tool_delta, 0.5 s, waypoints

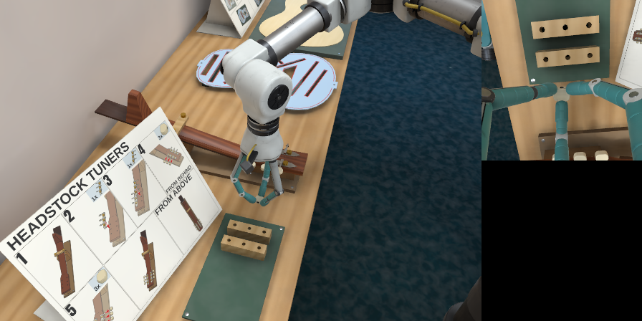R 41 718 627, 0 100 0, -61 0 79, 13, tips 0 -13 199, 11 6 199, -11 6 199. Base. Camera 1668, 0 69 72, 100 0 0

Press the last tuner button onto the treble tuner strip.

R357586497501499499487t500510497i485492494m515492494 B500501500
